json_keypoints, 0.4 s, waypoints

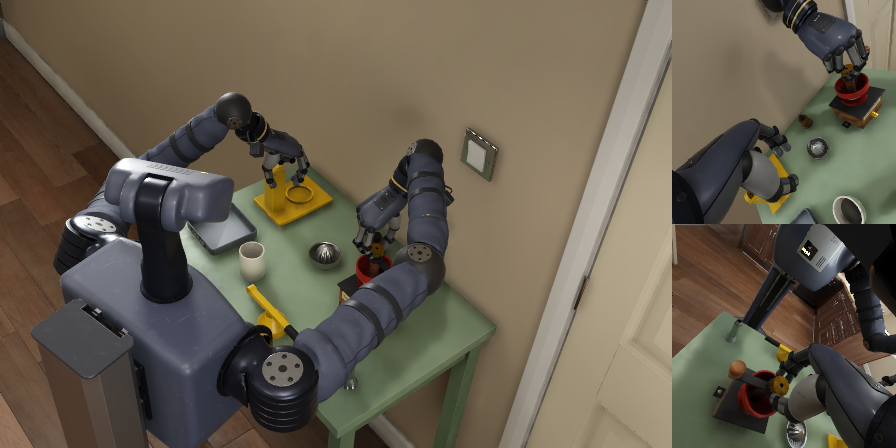R 560 -58 205, 0 1 -100, -94 34 0, 23, tips 18 28 124, 24 66 125, 6 64 125, -10 43 56, -22 42 51. L 549 188 256, 0 0 -100, -85 52 0, 35, tips 15 -22 124, 24 -72 125, 6 -72 125, -10 -40 66, -21 -39 59. Base. Camera -521 -722 1449, 59 42 -68, 62 -78 5
{"right": {"points": [559.8, -59.8, 325.1, 580.4, -65.6, 205.2, 540.2, -51.2, 205.1], "thumb": [17.6, 27.6, 123.9], "index": [24.0, 66.4, 124.9], "middle": [6.0, 64.1, 125.1], "ring": [-9.9, 43.1, 55.6], "little": [-21.8, 41.7, 50.7]}, "left": {"points": [549.0, 187.6, 376.3, 525.3, 201.9, 256.4, 572.0, 173.5, 256.2], "thumb": [15.1, -22.1, 124.1], "index": [23.7, -71.6, 125.3], "middle": [5.9, -71.9, 125.1], "ring": [-10.2, -40.2, 66.1], "little": [-21.1, -38.9, 59.4]}, "base": [0.0, 0.0, 0.000]}

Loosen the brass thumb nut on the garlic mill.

{"right": {"points": [560.5, -58.7, 324.3, 571.8, -82.6, 204.4, 548.4, -36.0, 204.2], "thumb": [17.3, 22.4, 123.9], "index": [23.9, 71.0, 124.9], "middle": [5.9, 68.4, 124.9], "ring": [-10.1, 43.4, 55.5], "little": [-21.4, 41.7, 50.6]}, "left": {"points": [549.1, 186.8, 376.7, 525.5, 201.1, 256.7, 571.9, 172.8, 256.6], "thumb": [15.2, -22.7, 124.2], "index": [23.6, -71.7, 125.2], "middle": [5.8, -72.0, 125.0], "ring": [-10.3, -40.3, 65.4], "little": [-20.7, -38.9, 59.5]}, "base": [0.1, 0.0, 0.001]}
